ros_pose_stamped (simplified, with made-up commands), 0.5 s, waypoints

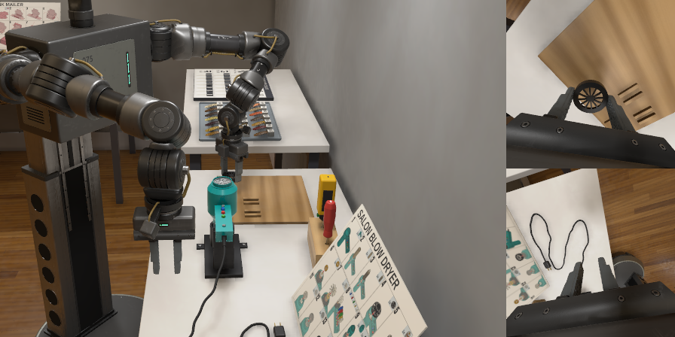R 668 -365 252, 0 0 -100, -78 -62 0, 29. L 308 335 71, 0 -1 -100, 97 -22 0, 59. Base. Camera 1314 -1043 900, -50 75 -43, 82 56 2
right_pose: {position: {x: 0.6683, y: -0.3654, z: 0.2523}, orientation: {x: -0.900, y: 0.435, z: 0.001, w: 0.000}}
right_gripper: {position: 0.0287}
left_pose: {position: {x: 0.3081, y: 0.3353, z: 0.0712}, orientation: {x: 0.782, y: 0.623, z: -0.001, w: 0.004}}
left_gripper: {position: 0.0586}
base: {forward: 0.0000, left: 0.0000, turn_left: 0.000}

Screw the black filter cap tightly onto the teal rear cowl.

right_pose: {position: {x: 0.6693, y: -0.3662, z: 0.2513}, orientation: {x: -0.901, y: 0.435, z: 0.001, w: 0.000}}
left_pose: {position: {x: 0.3949, y: 0.1959, z: 0.1754}, orientation: {x: 0.641, y: 0.767, z: 0.000, w: 0.000}}
left_gripper: {position: 0.0527}
